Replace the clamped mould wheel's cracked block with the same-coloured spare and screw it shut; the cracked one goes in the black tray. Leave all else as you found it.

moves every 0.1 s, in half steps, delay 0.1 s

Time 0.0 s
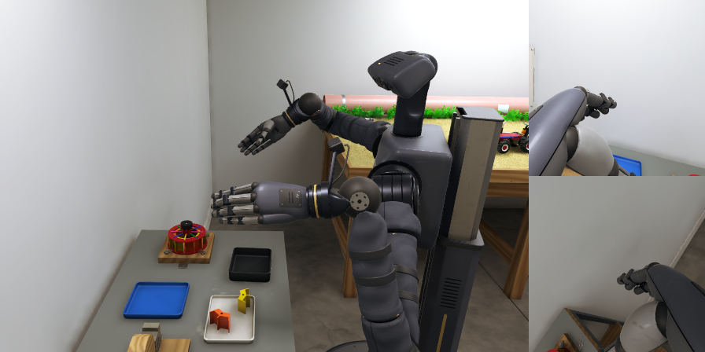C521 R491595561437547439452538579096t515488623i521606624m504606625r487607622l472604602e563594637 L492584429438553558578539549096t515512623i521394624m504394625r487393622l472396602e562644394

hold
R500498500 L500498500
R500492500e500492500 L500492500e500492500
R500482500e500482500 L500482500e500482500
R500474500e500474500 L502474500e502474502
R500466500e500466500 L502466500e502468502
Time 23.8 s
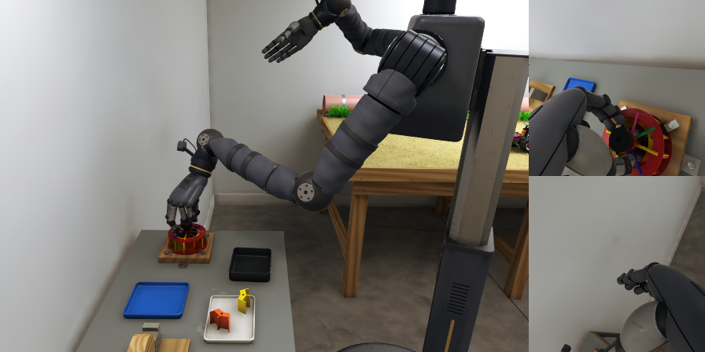C521 R507523575428547449464538585096t515488623i521606624m504606625r487607622l472604602e590522640 L451629494509599508573488568039t515480624i524427625m506427625r490460566l478461559e530591463

L498500502500614500500
L500500502500612500500
L500500502502612500500e484464414
L500498502502612500500
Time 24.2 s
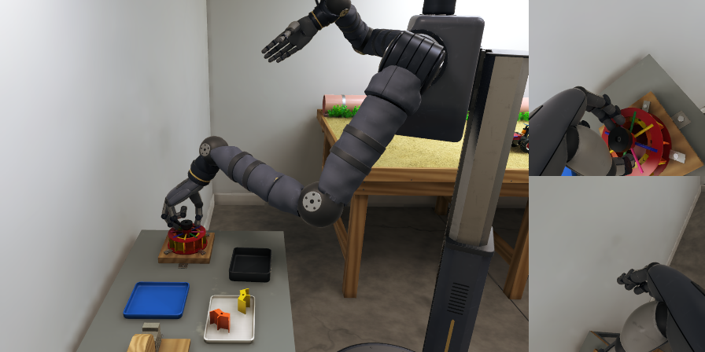C521 R507523575428547449464538585096t515488623i521606624m504606625r487607622l472604602e590522640 L451629495512599498599488489039t515480624i524427625m506427625r490460566l478461559e531590443

L498498500502612500500
L498498500502612500500
L498498500500608500500
L498498500500606500500e454470517
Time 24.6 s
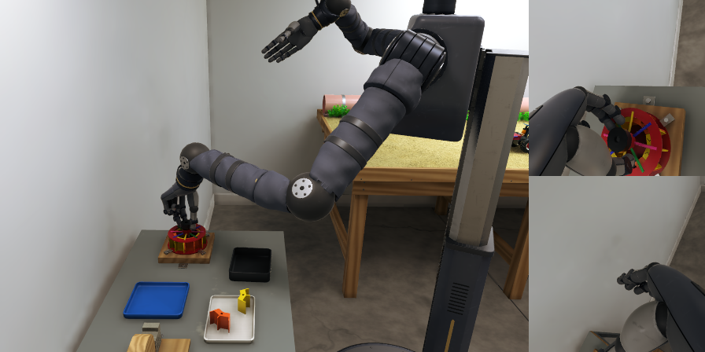C521 R507523575428547449464538585096t515488623i521606624m504606625r487607622l472604602e590522640 L451630495506599489557487419039t515480624i524427625m506427625r490460566l478461559e524580431

L500498500502608498500
L502498502502610498500
L500496500500612500500
L500498500500614500500
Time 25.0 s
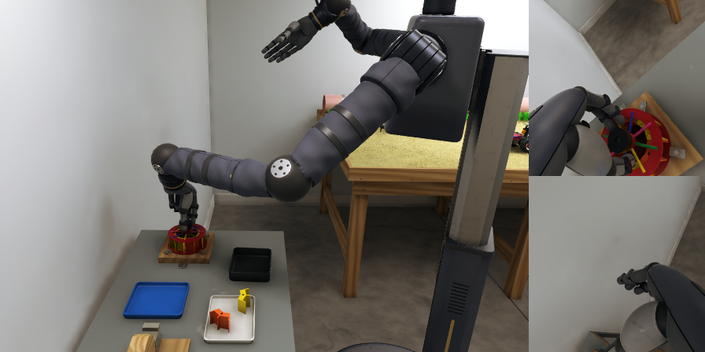C521 R507523575428547449464538585096t515488623i521606624m504606625r487607622l472604602e590522640 L451629495497599488480488403039t515480624i524427625m506427625r490460566l478461559e513573437

L502498500500614500500
L502498498498614500500
L502498496498614500500
L500498496498614500500
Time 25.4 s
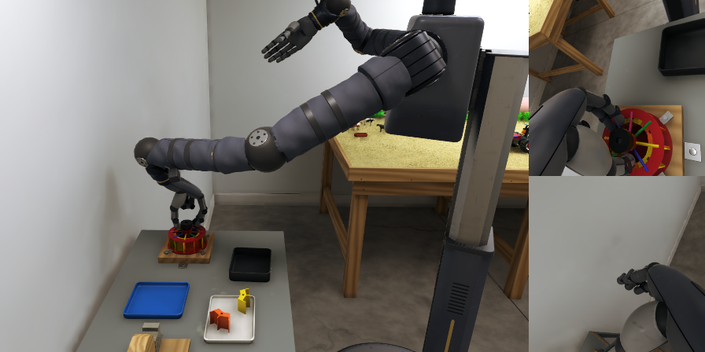C521 R507523575428547449464538585096t515488623i521606624m504606625r487607622l472604602e590522640 L451629495489599494414488451039t515480624i524427625m506427625r490460566l478461559e503564454

L500500496498612502500
L500500498498580500500
L500500498498536500500
hold
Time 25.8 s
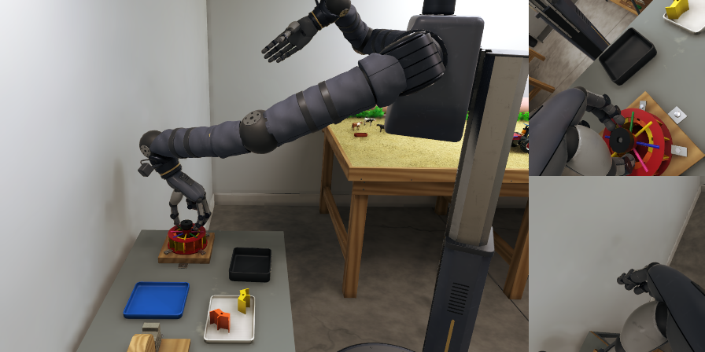C521 R507523575428547449464538585096t515488623i521606624m504606625r487607622l472604602e590522640 L452629495488599502402488516039t515480624i524427625m506427625r490460566l478461559e500558467

hold
hold
hold
Lt500495500i500505500m500504500
Li500509500
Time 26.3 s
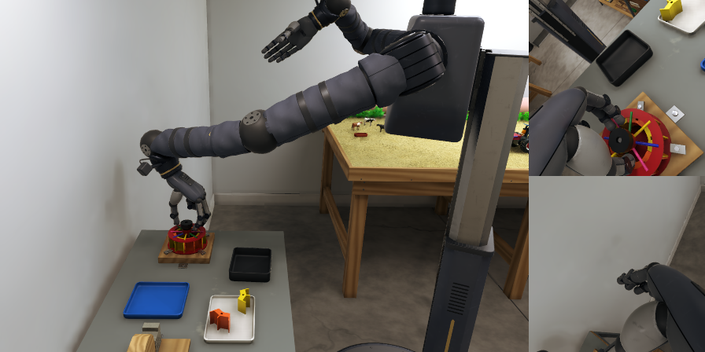C521 R507523575428547449464538585096t515488623i521606624m504606625r487607622l472604602e590522640 L451629494487599502402487517039t515480624i524427625m506427625r490460566l478461559e499558467

Lt500495500i500504500
Lt500496500i500504500m500504500
Lt500501500i500499500m500504500
hold
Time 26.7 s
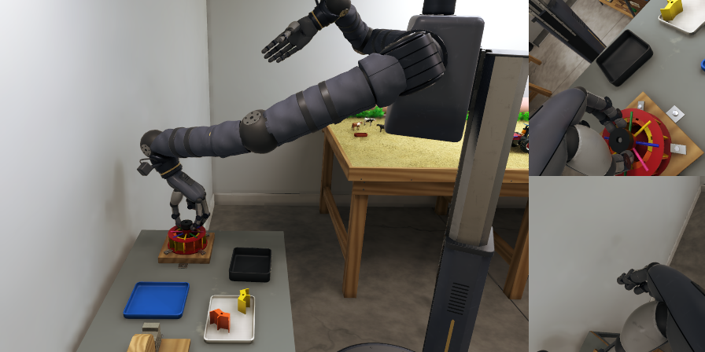C521 R507523575428547449464538585096t515488623i521606624m504606625r487607622l472604602e590522640 L451629494487599502402487517029t515476624i524433625m506431625r490460566l478461559e499558467

Lt500494499i499502500m500501500
Lt501484496i499507498m500505498r500500497l501499498
L500500500500486500500t501485497m500504498
L500500502500442500500t501487497m500505498r500500497l501499497
